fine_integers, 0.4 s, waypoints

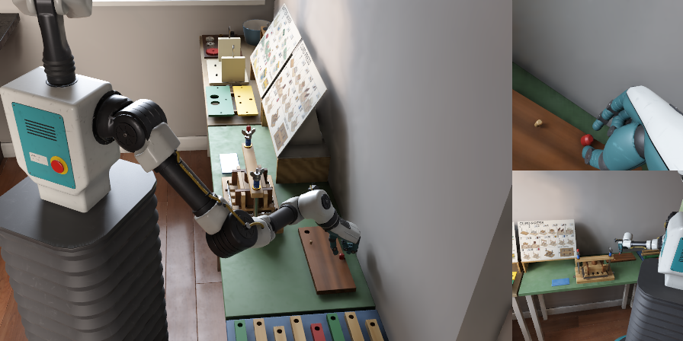R 362 -619 46, 0 0 -100, 50 -87 0, 13, tips 15 27 125, 15 66 125, 6 44 74, -10 40 66, -21 39 59. Base. Camera -898 -841 1195, 76 31 -57, 40 -92 3
36225,-61908,4634,-30334,-8094,3,1261,1522,2740,12462,1516,6634,12529,616,4367,7410,-991,4038,6596,-2113,3944,5934,0,0,0

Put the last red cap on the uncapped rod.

36311,-61850,3070,-30345,-8092,61,1273,1534,2709,12477,1478,6590,12572,660,4363,7422,-992,4073,6578,-2087,3946,5949,2,-4,-3
